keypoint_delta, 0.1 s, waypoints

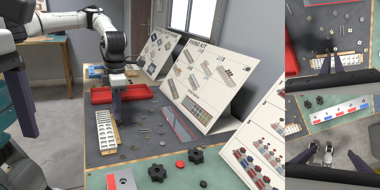R -198 199 189, 0 100 0, -16 0 -99, 128. L -83 362 571, -1 100 0, 29 0 -96, 13. Base. Camera 412, 1 44 90, 100 -3 0

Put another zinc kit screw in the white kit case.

R500500501501499500501500500 L560519463500501498502501499 B499500500
